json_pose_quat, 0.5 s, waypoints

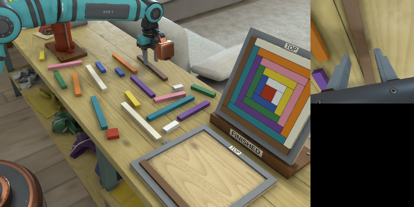R 886 41 43, 0 0 -100, 100 5 0, 42. Base. Camera 329 -1047 719, 37 71 -60, 88 -47 -1
{"arm": {"position": [0.886, 0.041, 0.043], "rotation": [0.002, -0.691, -0.723, -0.001], "gripper": 0.042}, "base": [0.000, 0.000, 0.000]}

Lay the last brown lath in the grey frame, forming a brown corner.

{"arm": {"position": [0.887, 0.040, 0.023], "rotation": [-0.003, -0.691, -0.723, 0.003]}}
